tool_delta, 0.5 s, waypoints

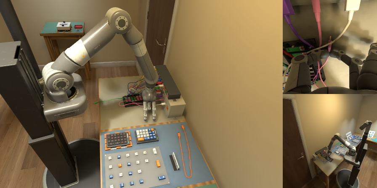R 105 902 836, 1 100 0, 9 0 -100, 0, tips 0 -13 158, 30 122 159, 0 8 160, -30 122 159. Base. Camera 1716, 4 68 73, 100 -7 0

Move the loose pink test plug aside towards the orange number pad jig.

R487513490495500513500t500507497i500492506m500491495r500492506 B500500500
